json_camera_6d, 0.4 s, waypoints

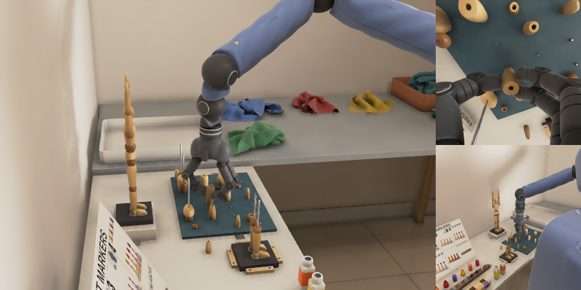R -23 138 1366, -2 92 39, 95 15 -29, 14, tips 0 -19 158, 15 18 159, -15 17 159. Camera 709, 2 -92 -39
{"arm": {"position": [-0.023, 0.138, 1.366], "rotation": [0.324, -0.360, 0.875, 0.946, 0.145, -0.290], "gripper": 0.014, "thumb": [0.000, -0.019, 0.158], "index": [0.015, 0.018, 0.159], "middle": [-0.015, 0.017, 0.159]}}

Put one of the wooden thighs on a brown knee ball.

{"arm": {"position": [0.031, 0.081, 1.228], "rotation": [0.323, -0.360, 0.875, 0.946, 0.145, -0.290], "gripper": 0.000, "thumb": [0.000, -0.016, 0.156], "index": [0.015, 0.014, 0.158], "middle": [-0.015, 0.015, 0.158]}}
